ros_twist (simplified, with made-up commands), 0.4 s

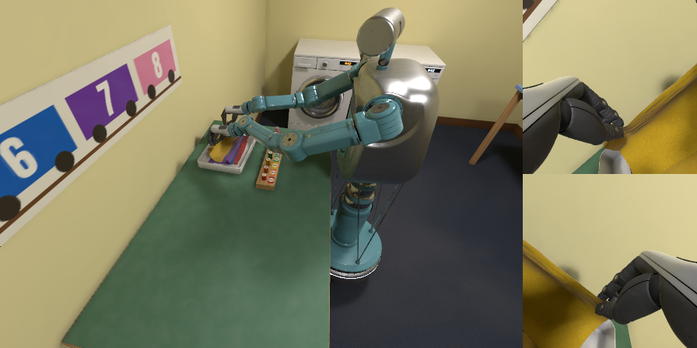R 749 -134 94, 45 0 -89, 89 -2 45, 0, tips 15 35 125, 21 49 125, 4 51 125. L 745 61 99, 45 -1 -89, -89 2 -45, 0, tips 15 -39 125, 23 -50 126, 5 -49 126. Base. Camera 285 1032 818, 17 -73 -66, -97 -23 1

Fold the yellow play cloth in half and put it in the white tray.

right_twist: {linear: {x: -0.040, y: 0.001, z: 0.072}, angular: {x: -0.01, y: 0.23, z: -0.01}}
right_gripper: {position: 0.000}
right_thumb: {thumb_x: 0.000, thumb_y: 0.000, thumb_z: 0.000}
right_index: {index_x: 0.000, index_y: 0.000, index_z: 0.000}
right_middle: {middle_x: 0.000, middle_y: 0.000, middle_z: 0.000}
left_twist: {linear: {x: -0.038, y: 0.001, z: 0.074}, angular: {x: 0.02, y: 0.23, z: 0.00}}
left_gripper: {position: 0.000}
left_thumb: {thumb_x: 0.000, thumb_y: 0.000, thumb_z: 0.000}
left_index: {index_x: 0.000, index_y: 0.000, index_z: 0.000}
left_middle: {middle_x: 0.000, middle_y: 0.000, middle_z: 0.000}
cmd_vel: {linear: {x: 0.000, y: 0.000}, angular: {z: 0.000}}
